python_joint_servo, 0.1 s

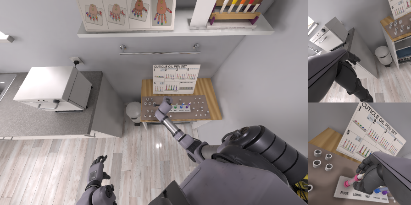R joints -5 -3 88 -36 -65 64, 420 -329 120, -1 0 -100, 58 -82 -1, 25, tips 14 27 124, 22 67 126, 5 66 125, -11 40 66, -27 38 59. L joints -31 7 135 12 -68 -10, 300 260 230, 0 0 -100, -97 26 0, 96, tips 15 12 123, 26 -105 124, 5 -106 125, -16 -106 122, -40 -102 103. Torso joints 651. Base. Camera 206 -37 960, 31 -25 -92, -63 -78 0
right.servo_j([-0.081, -0.058, 1.535, -0.631, -1.129, 1.122])
right.gripper.move(0.025)
right.move_thumb(0.014, 0.027, 0.124)
right.move_index(0.022, 0.067, 0.126)
right.move_middle(0.005, 0.066, 0.125)
right.move_ring(-0.011, 0.040, 0.066)
right.move_little(-0.027, 0.038, 0.059)
left.servo_j([-0.539, 0.116, 2.364, 0.218, -1.186, -0.182])
left.gripper.move(0.096)
left.move_thumb(0.015, 0.012, 0.123)
left.move_index(0.026, -0.105, 0.124)
left.move_middle(0.005, -0.106, 0.125)
left.move_ring(-0.016, -0.106, 0.122)
left.move_little(-0.040, -0.102, 0.103)
torso.move(0.651)
base.move(0.000, 0.000, 0.000)

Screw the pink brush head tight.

right.servo_j([-0.172, 0.053, 1.670, -0.264, -0.924, 0.547])
right.move_index(0.023, 0.068, 0.126)
right.move_middle(0.005, 0.067, 0.125)
right.move_little(-0.027, 0.038, 0.060)
left.servo_j([-0.539, 0.112, 2.364, 0.215, -1.186, -0.185])
